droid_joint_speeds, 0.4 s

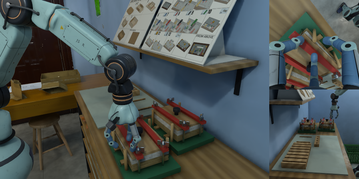R joints 59 28 93 9 55 -152, 265 -450 133, 0 0 -100, 3 100 0, 48, tips 0 -34 147, 27 16 146, -26 16 147. Torso joints 268. Base. Camera -60 -865 513, 63 70 -35, 73 -68 -4

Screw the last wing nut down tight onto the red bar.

[-0.14, 0.13, -0.25, -0.03, 0.12, 0.60, 0.68, 0.000, 0.003, -0.002, 0.000, 0.000, 0.000, 0.000, 0.000, 0.000, 0.000, 0.000, 0.000, 0.000]
